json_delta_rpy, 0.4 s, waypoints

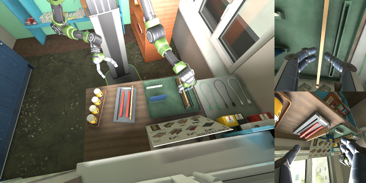R 369 -124 1000, 68 35 -64, -46 89 0, 109, tips 0 -63 146, 12 63 147, -12 63 146. L 681 349 874, -2 -7 -100, 23 97 -7, 20, tips 0 19 145, 12 -18 146, -12 -18 146. Base. Camera 956 -114 1734, -42 14 -90, 38 92 -4

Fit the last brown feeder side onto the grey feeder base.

{"right": {"rotation": {"roll": 0.1, "pitch": 0.0, "yaw": 0.0}, "grip": 0.87, "thumb": {"thumb_x": 0.0, "thumb_y": -0.3, "thumb_z": -0.1}, "index": {"index_x": 0.0, "index_y": 0.4, "index_z": -0.1}, "middle": {"middle_x": 0.0, "middle_y": 0.4, "middle_z": -0.1}}, "left": {"position": {"x": 0.1, "y": -0.2, "z": -6.7}, "rotation": {"roll": 0.0, "pitch": -0.1, "yaw": 0.0}, "grip": 0.07, "thumb": {"thumb_x": 0.0, "thumb_y": -6.3, "thumb_z": 0.0}, "index": {"index_x": 0.0, "index_y": 6.3, "index_z": 0.0}, "middle": {"middle_x": 0.0, "middle_y": 6.3, "middle_z": 0.0}}}
